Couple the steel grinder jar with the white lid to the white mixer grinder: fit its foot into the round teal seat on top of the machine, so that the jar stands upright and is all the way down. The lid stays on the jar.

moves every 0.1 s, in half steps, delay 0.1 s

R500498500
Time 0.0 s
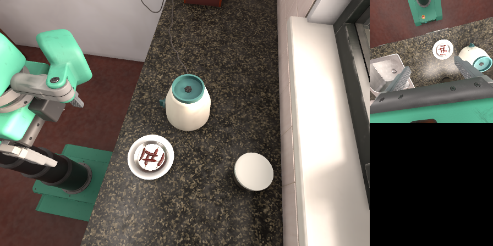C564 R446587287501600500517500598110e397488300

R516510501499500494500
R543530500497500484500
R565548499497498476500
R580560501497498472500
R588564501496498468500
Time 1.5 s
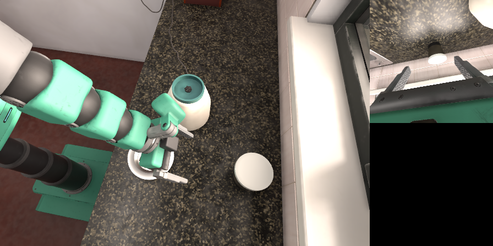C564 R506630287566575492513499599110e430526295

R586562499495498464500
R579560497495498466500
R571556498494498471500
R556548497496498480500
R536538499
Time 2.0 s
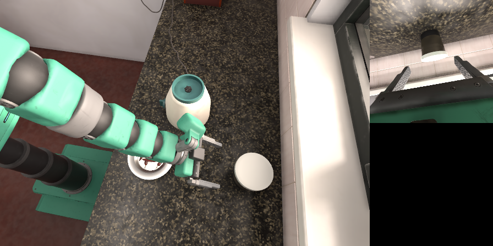C564 R528647286583555490512500599110e445554293

R522518500
R510506500499500496500
R502502500
hold
hold
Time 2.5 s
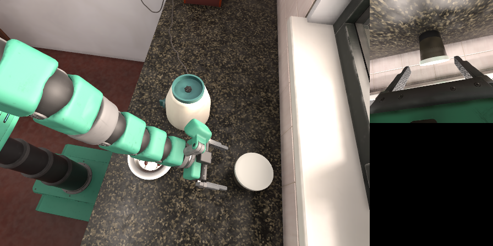C564 R533652286584553490511500599110e449563293

hold
hold
R498496500
R498494500
hold
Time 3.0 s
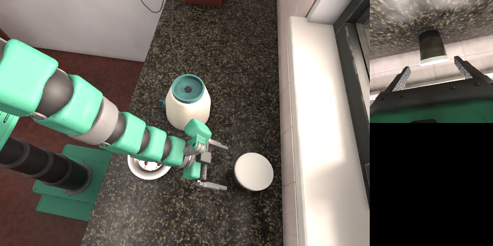C564 R532651286584553490511500599110e449563293

hold
R502500502
R518510500
R538522499
R550528496
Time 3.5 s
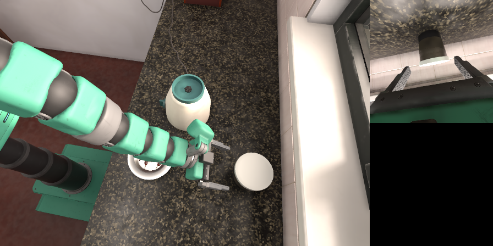C564 R534652286584553490511500599110e450564294

R554528495
R553532498
R555526497
R544524497
R538520497
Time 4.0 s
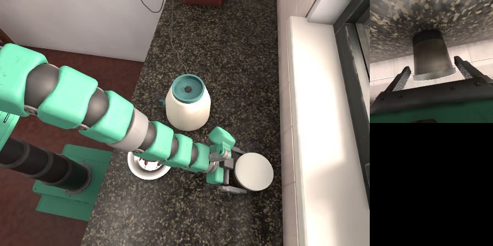C564 R550663285584554490511500599110e458578296

R528514498
R518512498
R512498500
R506498499
hold
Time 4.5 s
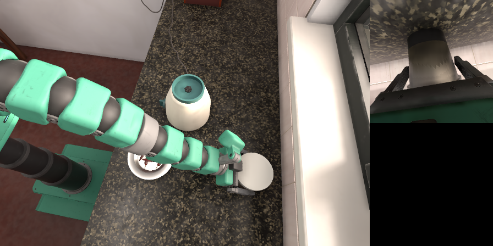C564 R557666285584553490511500599110e461586296

R498498500500500500460
R498498500500500500460
R498498500500500500460
R498498500500500500460
R498498500500500500490
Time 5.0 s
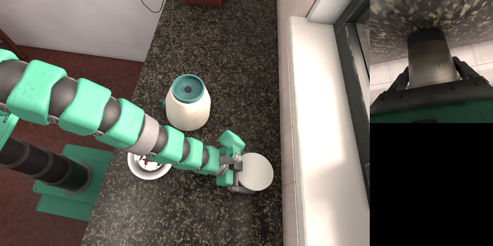C564 R557666284584553490511500599101e461586296

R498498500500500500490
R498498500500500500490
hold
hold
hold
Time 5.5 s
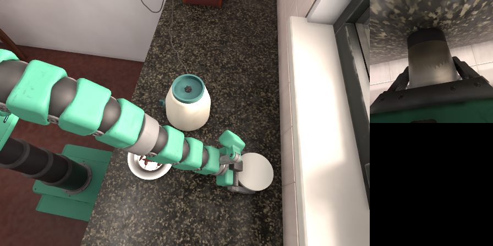C564 R557666284584553490511500599101e461586296

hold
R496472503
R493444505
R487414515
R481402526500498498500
